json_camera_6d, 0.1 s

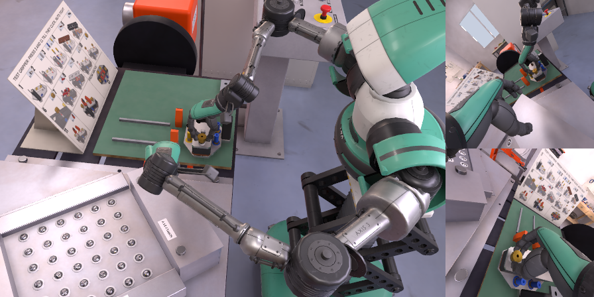R -62 -37 1210, -7 69 72, -96 -24 14, 18, tips 15 27 124, 24 60 126, 7 59 126, -10 41 56, -22 41 51. L -124 58 995, -8 51 85, 1 86 -52, 67, tips 15 -6 125, 24 -88 126, 6 -88 125, -10 -40 66, -21 -39 59. Base. Camera 951, 7 -68 -73
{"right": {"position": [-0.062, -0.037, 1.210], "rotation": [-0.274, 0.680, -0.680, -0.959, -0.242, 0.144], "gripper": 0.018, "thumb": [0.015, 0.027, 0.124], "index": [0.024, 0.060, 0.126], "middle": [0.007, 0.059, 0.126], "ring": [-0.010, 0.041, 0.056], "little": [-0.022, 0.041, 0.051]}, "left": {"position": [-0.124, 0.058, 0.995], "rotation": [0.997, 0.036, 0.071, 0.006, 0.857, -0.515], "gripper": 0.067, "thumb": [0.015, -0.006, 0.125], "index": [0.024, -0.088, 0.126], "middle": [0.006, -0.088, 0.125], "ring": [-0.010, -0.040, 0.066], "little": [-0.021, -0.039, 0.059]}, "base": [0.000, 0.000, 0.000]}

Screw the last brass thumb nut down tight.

{"right": {"position": [-0.061, -0.037, 1.209], "rotation": [-0.600, 0.553, -0.578, -0.797, -0.476, 0.372], "gripper": 0.004, "thumb": [0.014, 0.028, 0.124], "index": [0.024, 0.059, 0.126], "middle": [0.007, 0.060, 0.126], "ring": [-0.010, 0.041, 0.057], "little": [-0.022, 0.040, 0.052]}, "left": {"position": [-0.123, 0.058, 0.994], "rotation": [0.997, 0.036, 0.071, 0.006, 0.858, -0.514], "gripper": 0.068, "thumb": [0.015, -0.006, 0.125], "index": [0.024, -0.088, 0.126], "middle": [0.006, -0.088, 0.125], "ring": [-0.010, -0.040, 0.065], "little": [-0.021, -0.039, 0.059]}, "base": [0.000, 0.000, 0.000]}
